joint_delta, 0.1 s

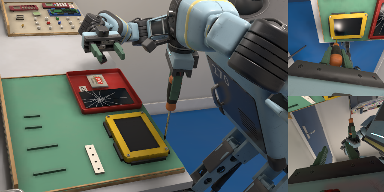R joints 54 53 -23 116 -42 57 -65, 430 -149 216, -2 100 0, -100 -2 1, 56. L joints 150 24 -96 126 118 -79 82, 323 52 208, -1 0 -100, -26 -96 1, 29. Torso joints 387. Base. Camera 758 813 708, -36 -78 -52, -93 35 13

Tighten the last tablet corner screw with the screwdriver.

L500499500498501499500471 B500500500
